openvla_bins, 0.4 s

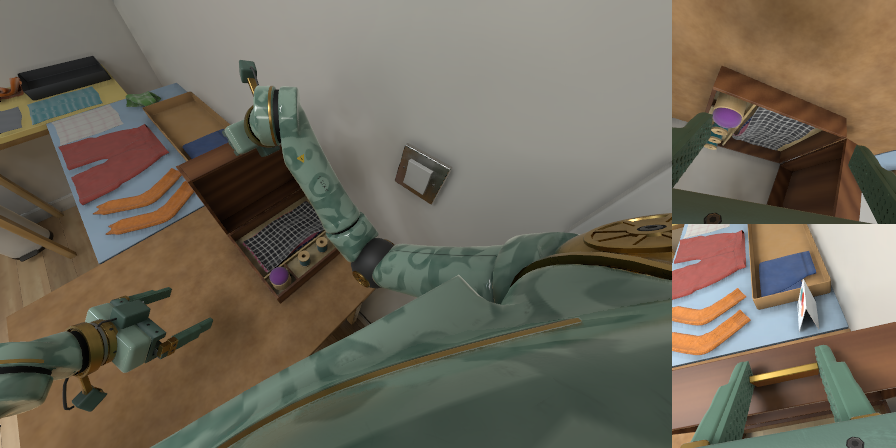R -197 -190 496, -56 -17 81, 73 -56 39, 50. L -300 167 444, 32 -3 95, -87 -41 28, 110. Base. Camera 619, 0 -57 -82

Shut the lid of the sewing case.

153 154 120 124 131 126 104 128 128 128 128 128 128 255 128 128 128
